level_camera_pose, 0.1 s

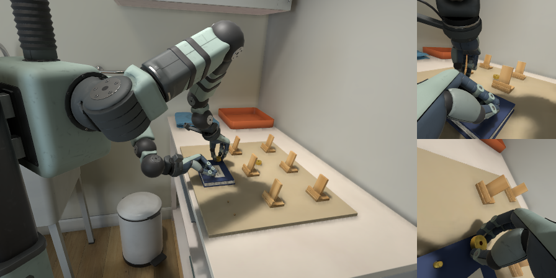R 53 424 851, 0 100 0, 74 0 67, 17, tips 12 24 104, 20 54 106, 5 54 105, -8 36 47. L 33 415 723, 87 46 -15, -28 23 -93, 0, tips 12 -33 104, 18 -40 105, 3 -41 105, -10 -41 101. Base. Camera 472, 2 38 92, 100 -4 0
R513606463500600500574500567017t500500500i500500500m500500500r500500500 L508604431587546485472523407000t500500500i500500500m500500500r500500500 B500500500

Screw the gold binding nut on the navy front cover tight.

R513606463500600500578500562004t499500500i500501500m500499500 L508605431587547485471523407000t501496499m500501500r499499501
